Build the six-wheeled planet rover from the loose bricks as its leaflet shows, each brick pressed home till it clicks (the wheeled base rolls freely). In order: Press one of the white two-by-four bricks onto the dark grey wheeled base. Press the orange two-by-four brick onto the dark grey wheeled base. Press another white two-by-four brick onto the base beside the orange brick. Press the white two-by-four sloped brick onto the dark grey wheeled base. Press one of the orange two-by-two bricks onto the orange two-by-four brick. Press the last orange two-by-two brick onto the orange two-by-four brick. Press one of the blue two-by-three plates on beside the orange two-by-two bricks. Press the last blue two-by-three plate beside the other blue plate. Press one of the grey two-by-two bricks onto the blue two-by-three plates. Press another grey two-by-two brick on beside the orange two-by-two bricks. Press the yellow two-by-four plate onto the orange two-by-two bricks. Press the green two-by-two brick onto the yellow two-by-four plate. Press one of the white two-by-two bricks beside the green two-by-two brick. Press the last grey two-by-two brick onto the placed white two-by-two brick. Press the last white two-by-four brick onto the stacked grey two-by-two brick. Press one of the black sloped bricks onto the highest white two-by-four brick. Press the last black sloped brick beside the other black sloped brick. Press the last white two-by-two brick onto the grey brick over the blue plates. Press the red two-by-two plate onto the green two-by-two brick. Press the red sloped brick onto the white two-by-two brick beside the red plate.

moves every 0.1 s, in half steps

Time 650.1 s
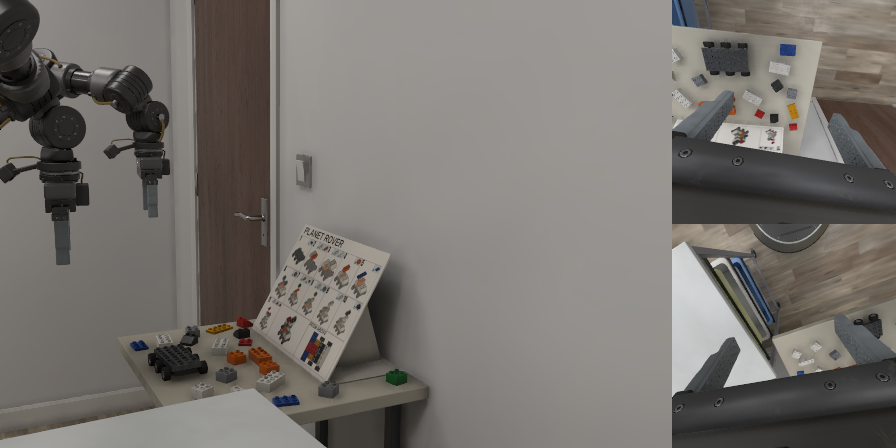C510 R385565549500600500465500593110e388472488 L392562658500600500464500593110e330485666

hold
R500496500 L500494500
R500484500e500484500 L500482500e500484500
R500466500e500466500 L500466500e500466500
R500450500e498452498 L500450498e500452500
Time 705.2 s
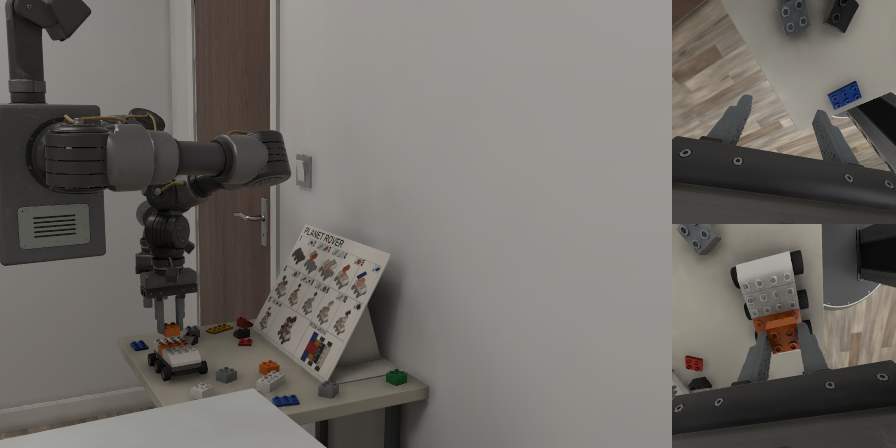C510 R411621624501600500415501447030e462527609 L387622682500600500479500402071e368518728

R493518497
hold
R500500500
hold
hold
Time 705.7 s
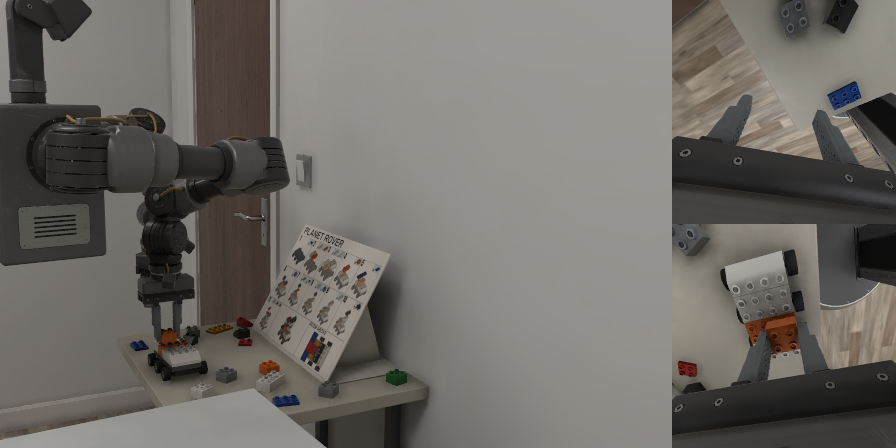C510 R409624623500600500415500448030e462530609 L387622681500600500479500402071e368518728

R498504500
R498510500
R500512500
R500510500
R500510500
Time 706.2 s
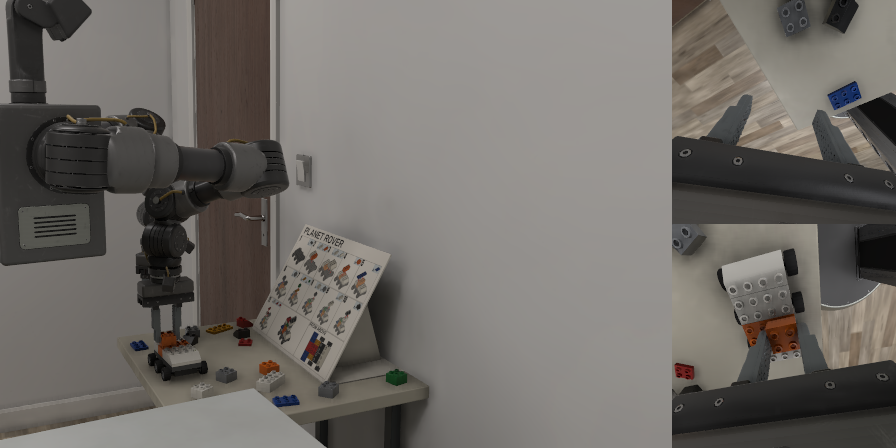C510 R409626623500600500415500448030e462532609 L387622682500600500479500402071e368518728

R500512500
R500514498
R500518498498500500500
R500516498
hold
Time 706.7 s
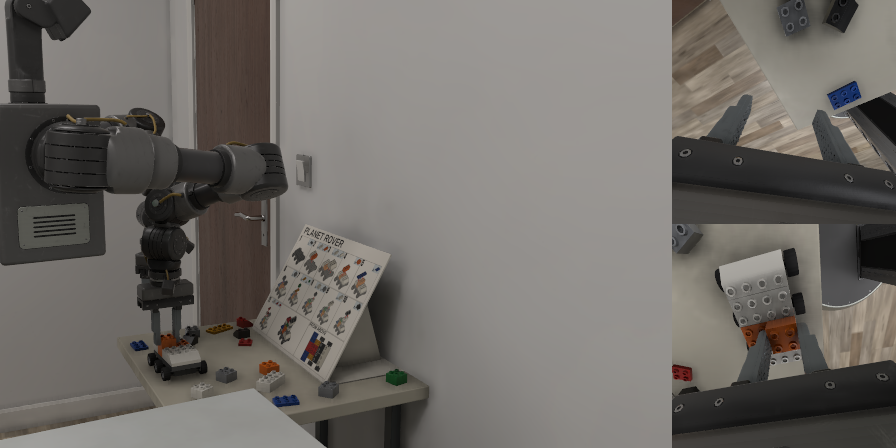C510 R409627624500600500415500448030e462533609 L387622681500600500479500402071e368518728

hold
hold
R502508498
R502502498498500500510
R502500498500500500508
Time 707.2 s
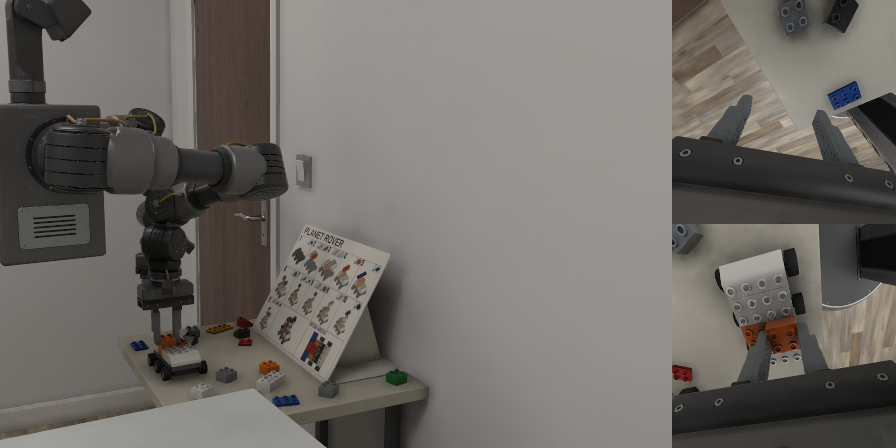C510 R409627623500600500415500448030e462533609 L387622681500600500479500402071e368519728

hold
R500500498
R500496498
R500480500
R508462500498498500500
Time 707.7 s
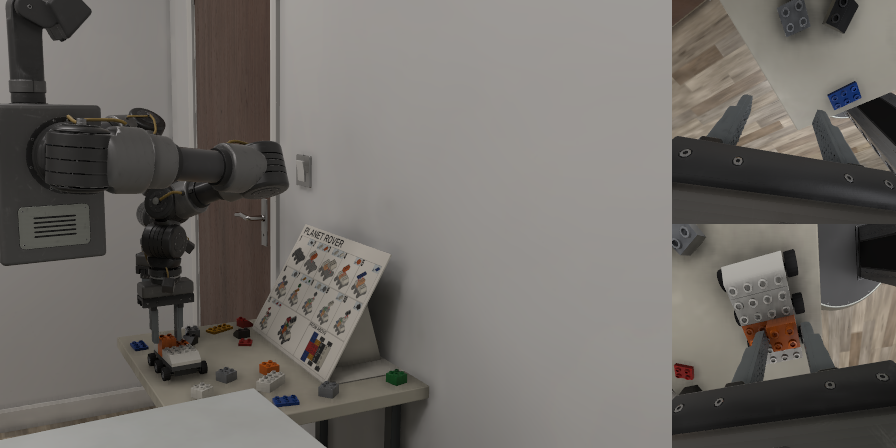C510 R409625623500600500415500448038e462532609 L387622682500600500479500402071e368518728

R542464498500496500500
R581478496500494500509e558464443
R605498493500492500500e565476428
R611512494500492500500
R609522492500492500500
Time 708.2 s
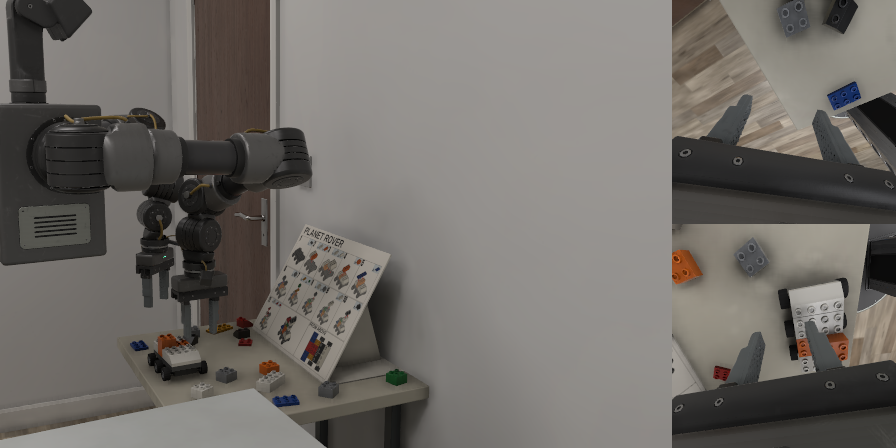C510 R427622622500600500418500443047e474525596 L388622681500600500479500402071e368518728

R609526494500492500500
R605528495500490500500
R605530495500492500500
R599534494502492500500 L500500500
R593534495502492500500
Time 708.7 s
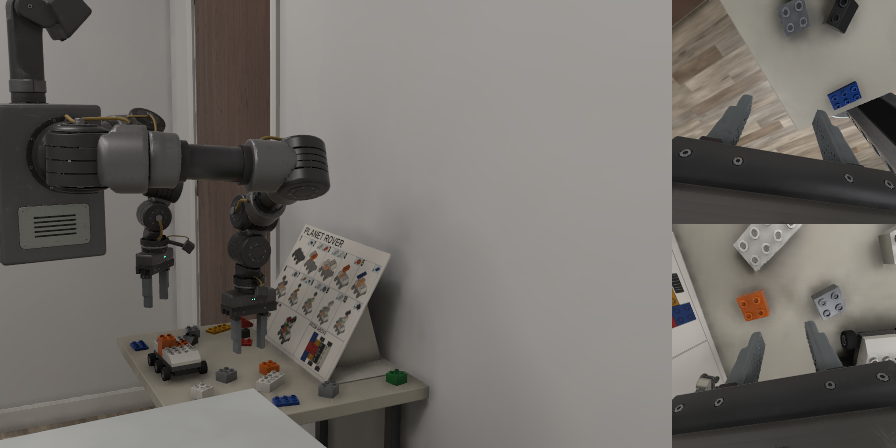C510 R456630620500600500422500437047e484528579 L387622682500600500479500402071e368518728

R571530496
R548522496e505504487
R522512500e502498498
Re500500500
R500500500
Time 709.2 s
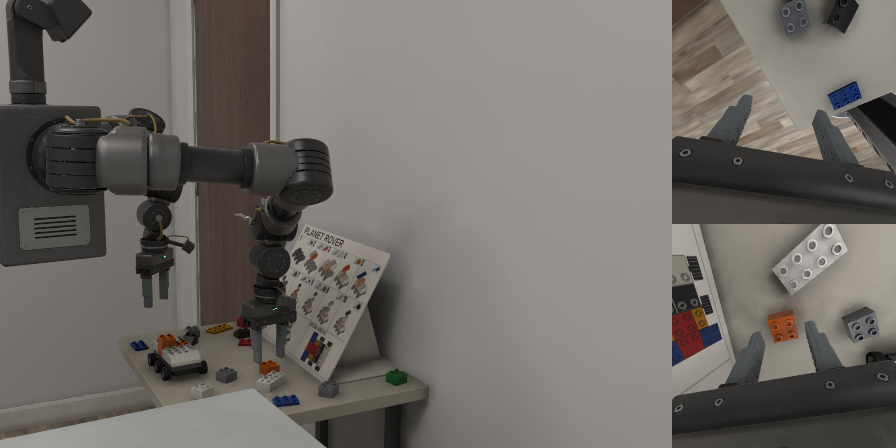C510 R465634620500600500423500436047e486529574 L387622682500600500479500402071e368518728

hold
hold
R500514500
R498526502
R498532500
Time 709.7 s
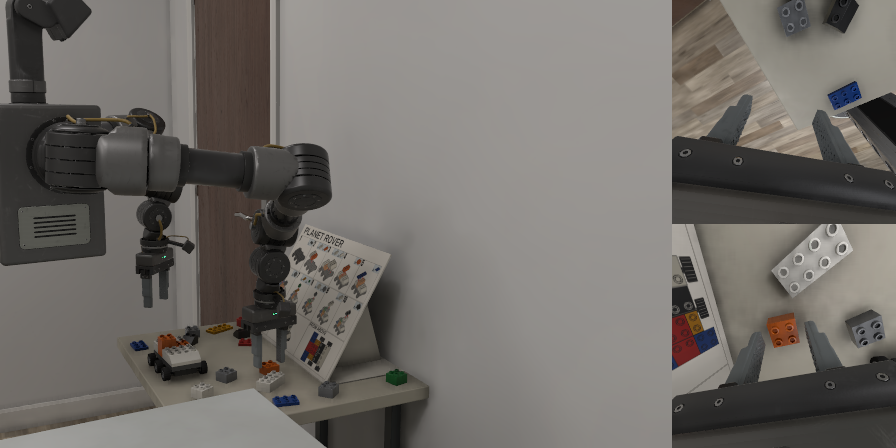C510 R465638620500600500423500436047e485532575 L387622682500600500479500402071e368518728

R500524500
R500514500
hold
hold
R500500500500498500472
hold
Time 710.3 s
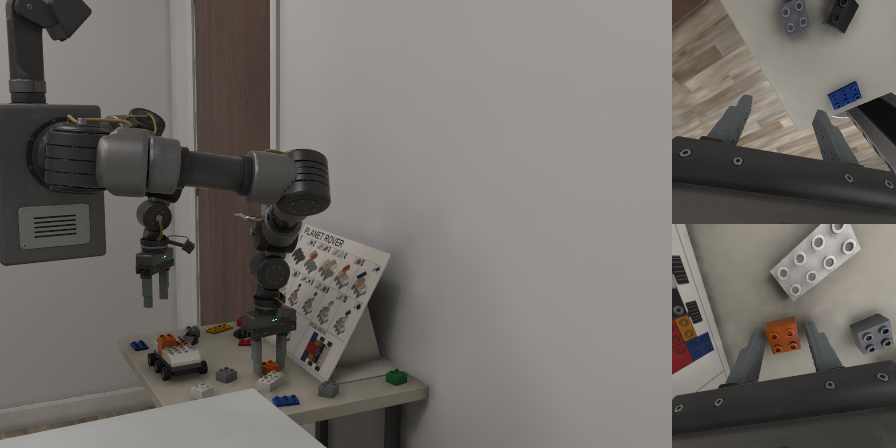C510 R465640620500600500424500435047e485534575 L387622682500600500479500402071e368518728

R500500500500500500500
hold
hold
hold
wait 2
R490488500500490500500
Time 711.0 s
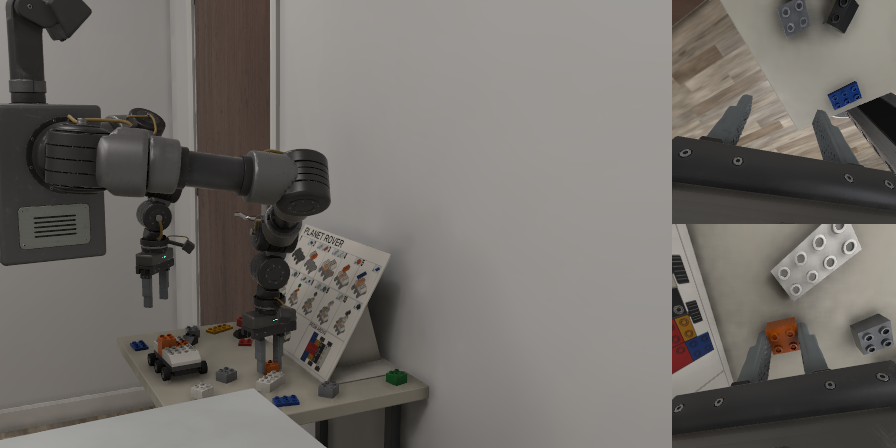C510 R465640620500600500424500435030e485534575 L387622682500600500479500402071e368518728

R476476503500478500500
R464470505500468500500
R458472506500462500500
R456476507500460500500e488476531
R456478507500460500500
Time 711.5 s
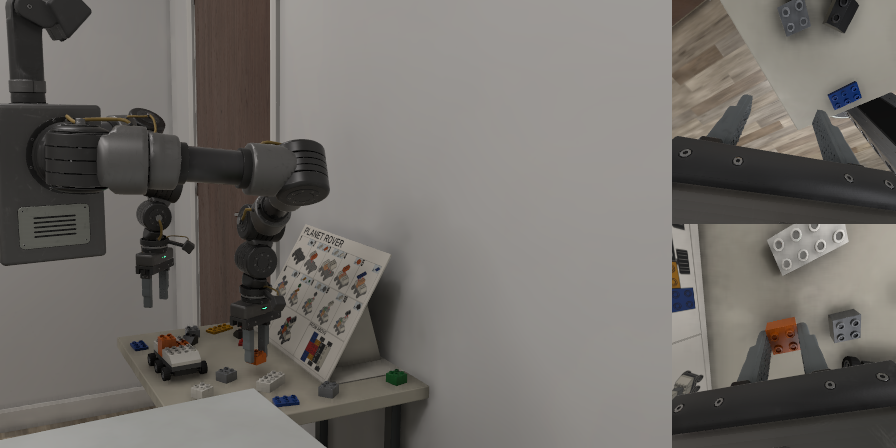C510 R457634621500600500443500418030e484529579 L387622682500600500479500402071e368518728

R455478507500460500500
R454478505498460500500
R454478505498460500500
R455478507500460500500
R455480507500460500500
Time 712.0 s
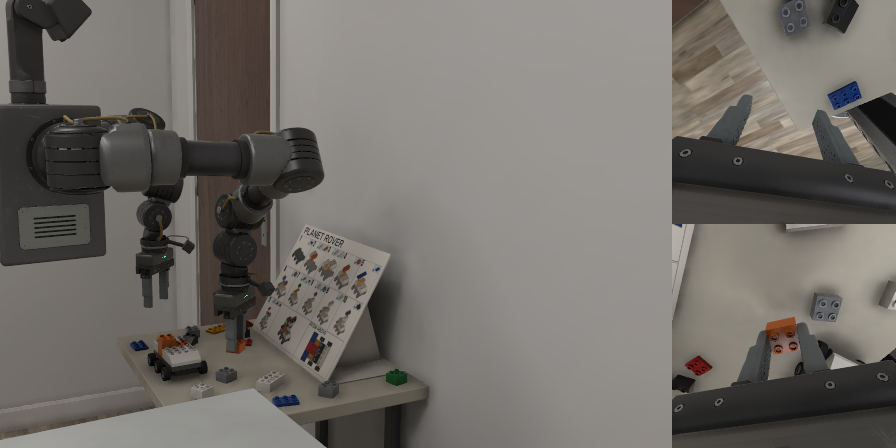C510 R445629623500600500475500403030e480525587 L387622682500600500479500402071e368518728

R453480508500460502500
R452482506500460502500
R455482507500460500500e477478535
R454482505500460500500
R453482508500462500500
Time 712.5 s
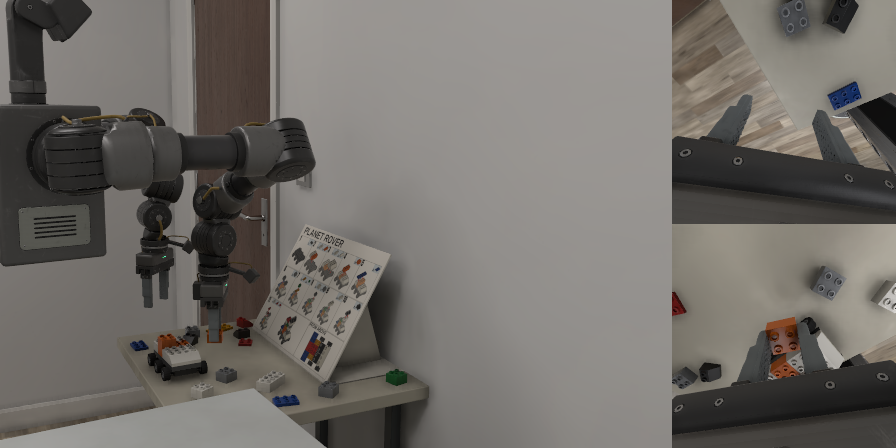C510 R434624625500600500510500400030e475520595 L387622682500600500479500402071e368518728

R451482508500460500500
R453484508500460500500
R452486506500460500500
R452488506500462500500
R454494505500468500500
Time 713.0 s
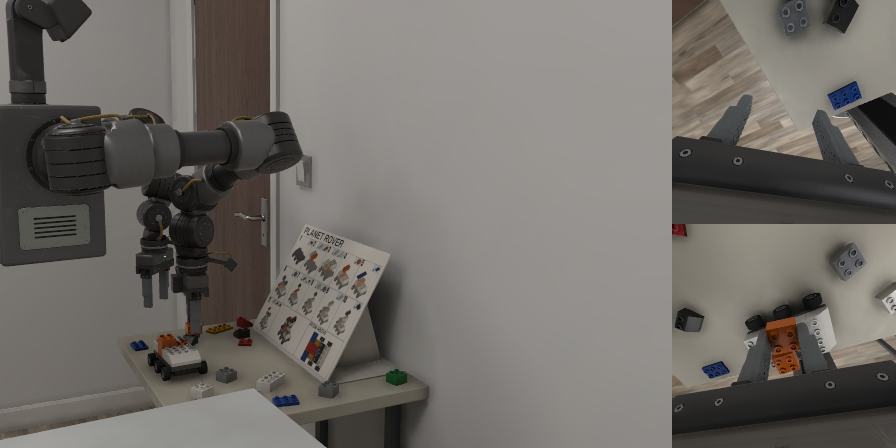C510 R422620627500600500543500410030e467518604 L387622682500600500479500402071e368518728

R460500506500476500500
R474502503
R490500502500496500500
hold
hold
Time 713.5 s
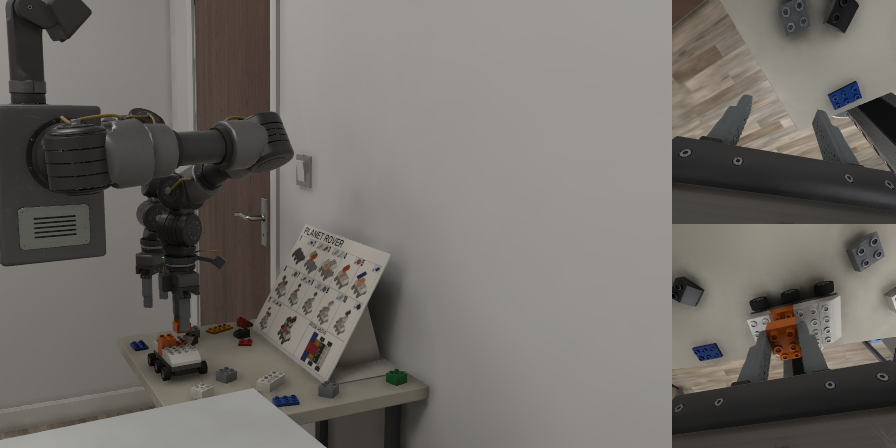C510 R416620628500600500552500415030e463518608 L387622682500600500479500402071e368518728

hold
R498512500
R498524500500498500500
R498528498
R498522498
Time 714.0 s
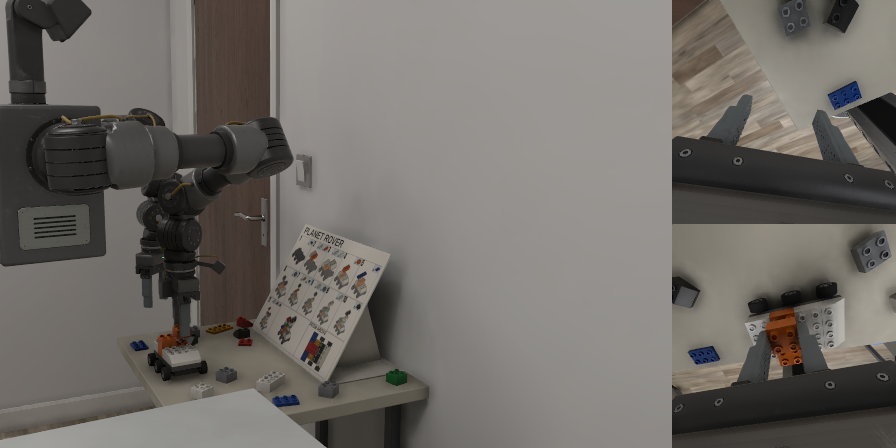C510 R416624628500600500553500415030e463521609 L387622682500600500479500402071e368518728

R498516498
R498512498
R500510498
R500510500
R500514500
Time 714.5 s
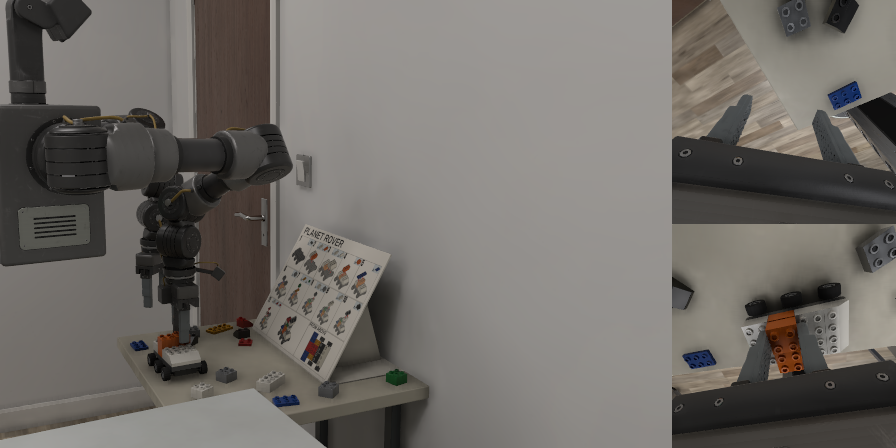C510 R416627627500600500553500415030e463524609 L387622682500600500479500402071e368518728

R500520500498500502500
hold
R502514498
hold
hold
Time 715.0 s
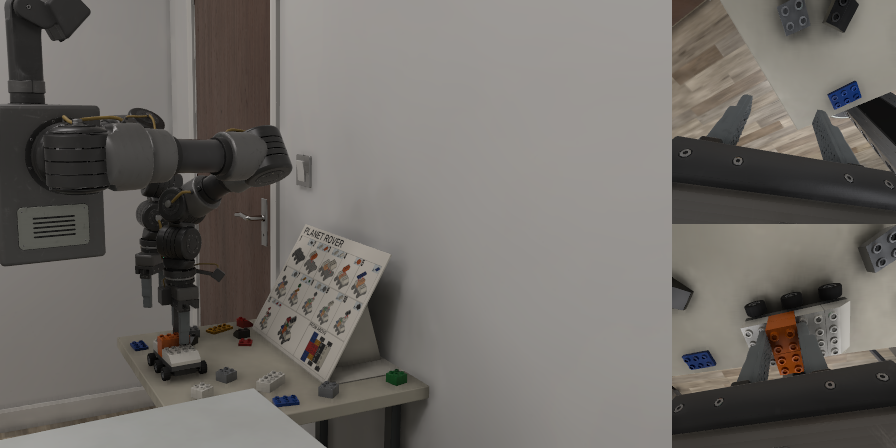C510 R416628628500600500553500415030e463525609 L387622681500600500479500402071e368519728

hold
hold
R502508498
R502502498500500500510e498494502
R502502500500500500508
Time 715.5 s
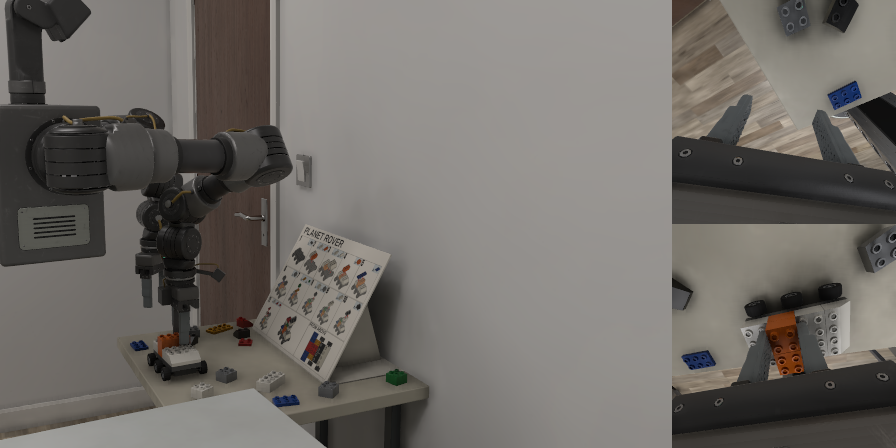C510 R416628627500600500553500415030e463525609 L387622681500600500479500402071e368519728

hold
R500500500
R500494498
R503476495500502500500
R512458489
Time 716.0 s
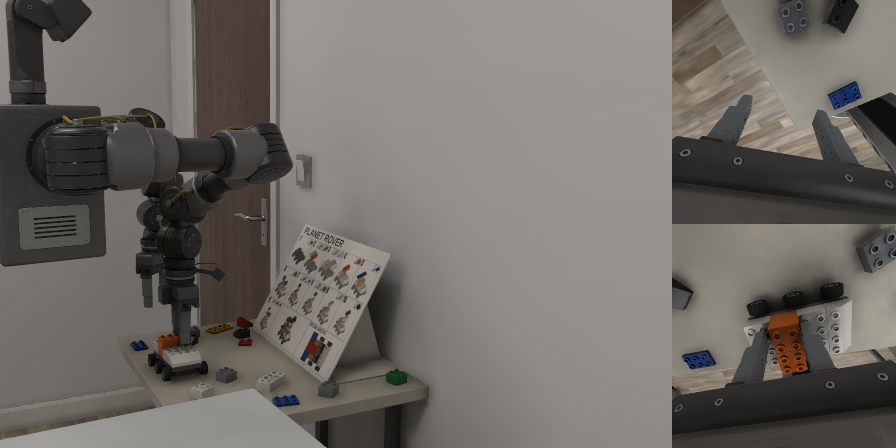C510 R416626627500600500553500415038e463523609 L387622682500600500479500402071e368518728

R542460467500506500500
R572474441500510500509
R590490423500512500500
R594502422500510500500e572490400
R594510422498512500500
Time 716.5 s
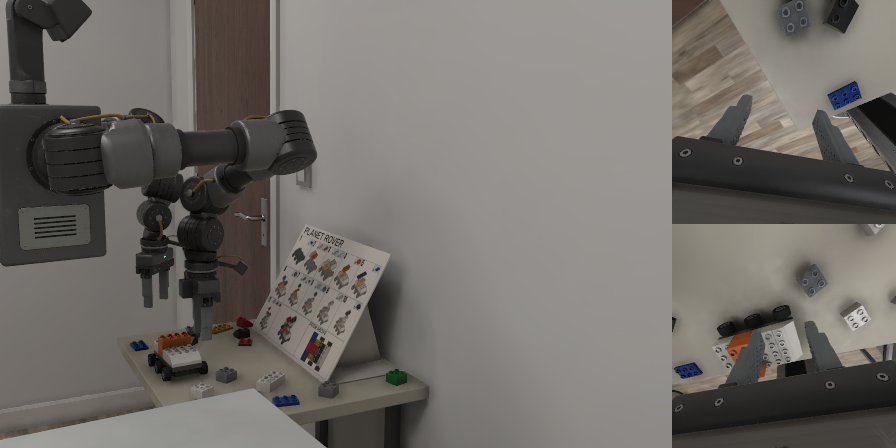C510 R433621613500600500546500411047e477517591 L388622681500600500479500402071e368518728

R593514424498512500500
R591518424500512500500e560522363
R590522423500512500500e549532359 Le500502500
R592526422500512500500e539532358
R591528424500512500500e524536358
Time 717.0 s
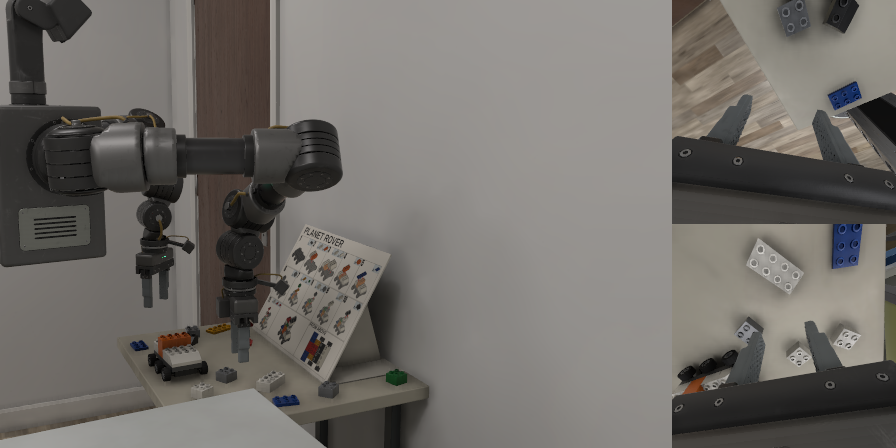C510 R455625594499600500537500407047e490522558 L387622681500600500479500402071e368519729

R586534430500510498500e515538371
R577538436500510498500e506530391
R560534451500508498500e500516431
R538526468
R517516484
